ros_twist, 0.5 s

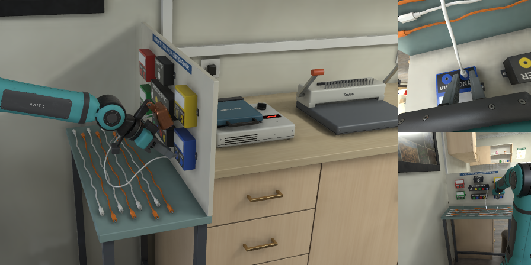R 588 -302 127, 66 -38 -65, 49 87 0, 21. Base. Camera -421 -1255 797, 71 58 -40, 65 -76 3

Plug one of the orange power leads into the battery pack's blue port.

twist: {linear: {x: -0.099, y: 0.014, z: 0.043}, angular: {x: 0.00, y: 0.00, z: -0.52}}
gripper: {position: 0.045}
cmd_vel: {linear: {x: 0.000, y: 0.000}, angular: {z: 0.000}}
